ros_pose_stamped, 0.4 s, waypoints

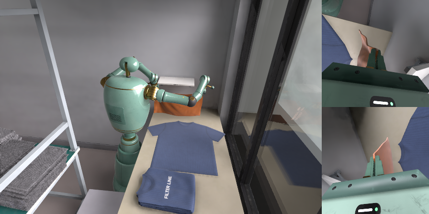R 520 -524 1105, 40 15 -91, -85 -32 -42, 3. L 355 -89 1103, 39 15 -91, 85 33 41, 3. Base. Camera -1191 -948 1877, 79 40 -47, 46 -89 1
right_pose: {position: {x: 0.5199, y: -0.5244, z: 1.1051}, orientation: {x: -0.803, y: 0.555, z: -0.122, w: 0.179}}
right_gripper: {position: 0.0027}
left_pose: {position: {x: 0.3546, y: -0.0890, z: 1.1027}, orientation: {x: 0.550, y: 0.808, z: 0.175, w: 0.120}}
left_gripper: {position: 0.0030}
base: {forward: 0.0000, left: 0.0000, turn_left: 0.000}

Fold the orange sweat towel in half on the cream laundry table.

right_pose: {position: {x: 0.5223, y: -0.5252, z: 1.0676}, orientation: {x: -0.805, y: 0.557, z: -0.114, w: 0.169}}
right_gripper: {position: 0.0000}
left_pose: {position: {x: 0.3560, y: -0.0866, z: 1.0656}, orientation: {x: 0.552, y: 0.810, z: 0.165, w: 0.111}}
left_gripper: {position: 0.0003}
base: {forward: -0.0001, left: -0.0001, turn_left: 0.000}
